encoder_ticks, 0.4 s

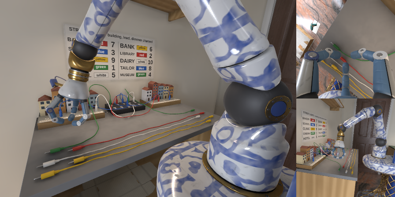R joints -60 32 -35 102 41 50 83, 447 322 76, 2 26 -96, 20 -95 -25, 28, tips 0 -22 132, 19 11 132, -19 11 133. Torso joints 493. Base. Camera -44 341 279, 80 -55 -25, -56 -83 4
1362,2407,1652,3207,2512,2614,2992,28,0,-22,132,19,11,132,-19,11,133,493,0,0,2048

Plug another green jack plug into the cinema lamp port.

1332,2421,1671,3253,2577,2564,3079,28,0,-22,132,19,12,132,-20,11,133,493,0,0,2048
